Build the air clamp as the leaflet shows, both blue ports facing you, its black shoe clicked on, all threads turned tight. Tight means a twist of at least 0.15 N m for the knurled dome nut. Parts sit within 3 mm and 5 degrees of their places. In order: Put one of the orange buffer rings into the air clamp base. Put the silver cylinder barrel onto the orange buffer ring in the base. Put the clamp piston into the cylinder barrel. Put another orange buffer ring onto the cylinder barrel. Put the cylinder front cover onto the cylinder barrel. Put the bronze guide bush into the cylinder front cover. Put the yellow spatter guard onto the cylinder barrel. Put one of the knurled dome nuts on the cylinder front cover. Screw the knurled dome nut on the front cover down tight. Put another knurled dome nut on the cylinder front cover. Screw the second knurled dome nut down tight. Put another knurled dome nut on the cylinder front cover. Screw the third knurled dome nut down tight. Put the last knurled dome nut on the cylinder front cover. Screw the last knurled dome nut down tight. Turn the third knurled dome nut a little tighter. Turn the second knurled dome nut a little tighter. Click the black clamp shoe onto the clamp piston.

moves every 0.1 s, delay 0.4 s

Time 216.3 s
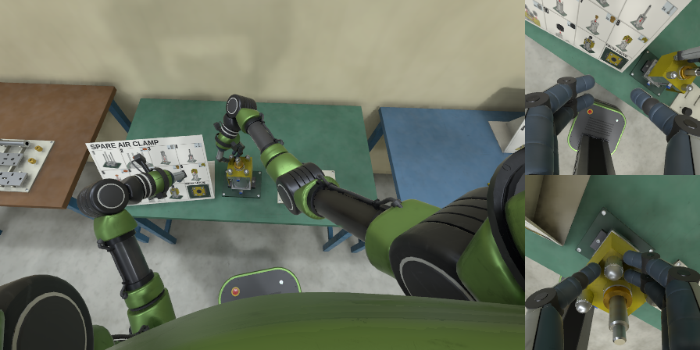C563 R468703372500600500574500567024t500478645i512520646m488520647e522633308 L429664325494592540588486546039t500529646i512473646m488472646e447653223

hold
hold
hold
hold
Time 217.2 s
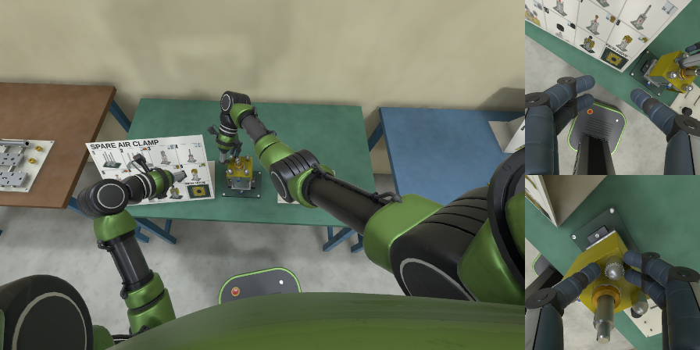C563 R468703372500600500549500587025t500478645i512520646m488520647e518627313 L429664325494592540588486546039t500529646i512473646m488472646e447653223

R502499499500501500500t500505500i500495500m500495500
R501500499500508500500t500501499i500499499m500499499
R501500499500516500500t500512494i500491496m500491496
R501500499500522500500t500523488i500483492m500482492
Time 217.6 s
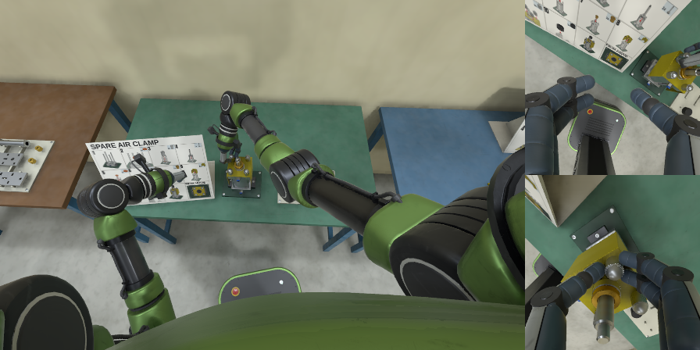C563 R468703372500600500549500587013t500484645i512515647m488515647e518627313 L429664325494592540588486546039t500529646i512473646m488472646e447653223

R501499499500526500500t500530482i500477488m500477488
R501499499500527501500t500528483i500478489
R502499499500527501500m500478489
R502498499500527501500t500527484
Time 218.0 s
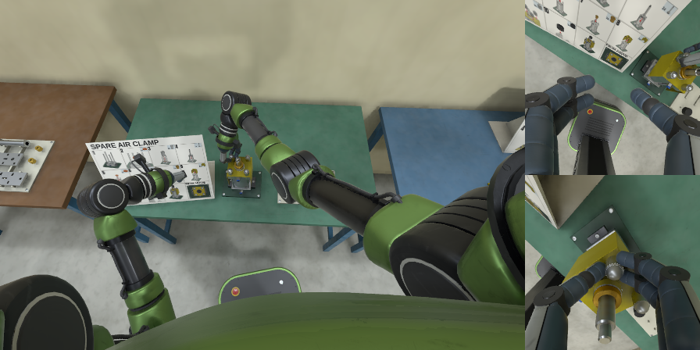C563 R468703372500600500555500584009t500486645i512512646m488513646e519628313 L429664325494592540588486546039t500529646i512473646m488472646e447653223

R502498499500528500500
R502498499500528500500
R502498499500527500500
R502498499500520501500
